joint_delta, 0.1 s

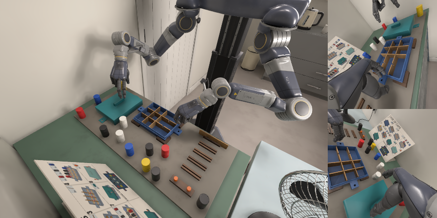R joints 57 44 -46 98 55 -93 -25, 497 -277 171, 0 -1 -100, 82 58 0, 96, tips 15 -12 123, 23 106 124, 6 106 125, -10 40 66, -21 39 59. L joints 51 50 -97 112 39 -60 21, 422 39 87, 2 -6 -100, -73 68 -6, 31, tips 15 -24 124, 24 -70 126, 6 -69 125, -10 -40 66, -22 -39 59. Torso joints 598. Base. Camera 888 269 656, -57 -43 -70, -62 79 2

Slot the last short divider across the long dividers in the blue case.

R500499499500499501499500t500500500i500500500r500500501l500500500 L626466446576397423606501t500500500i500500500m500500500r500500500l500500500 B500500500
